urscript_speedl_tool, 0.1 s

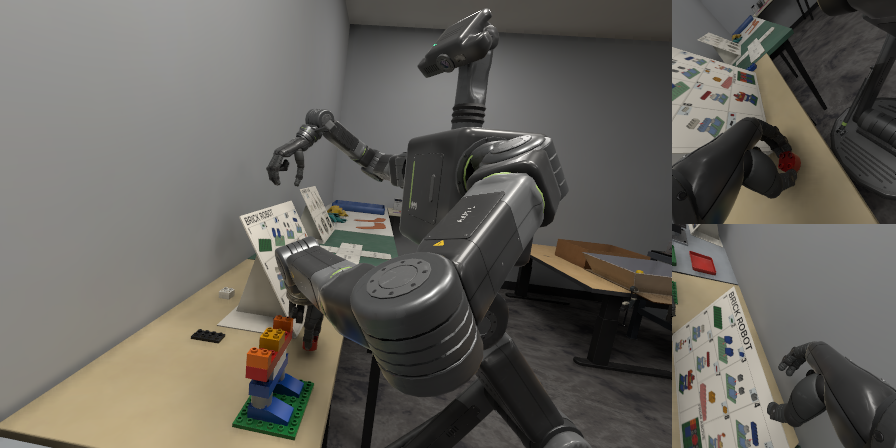R -143 55 1025, 1 100 0, -84 0 -55, 49, tips 15 14 125, 24 79 125, 6 78 125, -10 40 66, -21 39 59. L -19 356 658, 0 100 0, -11 0 -99, 24, tips 15 -27 124, 23 -66 125, 6 -66 125, -9 -40 63, -21 -39 57. Base. Camera 390, 2 16 99, 100 -10 0

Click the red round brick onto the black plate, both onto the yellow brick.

speedl(in_tool([0.000, 0.000, 0.000, 0.00, 0.00, 0.00]), a=5) # right
rq_move(124) # right
set_thumb([0.000, 0.000, 0.000]) # right
set_index([0.000, 0.000, 0.000]) # right
set_middle([0.000, 0.000, 0.000]) # right
set_ring([0.000, 0.000, 0.000]) # right
set_little([0.000, 0.000, 0.000]) # right
speedl(in_tool([-0.209, 0.069, -0.112, -0.01, 0.00, -0.45]), a=5) # left
rq_move(231) # left
set_thumb([0.009, -0.010, -0.004]) # left
set_index([-0.001, 0.010, 0.000]) # left
set_middle([-0.003, 0.013, -0.007]) # left
set_ring([-0.005, -0.003, -0.009]) # left
set_little([0.000, 0.000, 0.000]) # left
set_base([0.000, 0.000, 0.00])
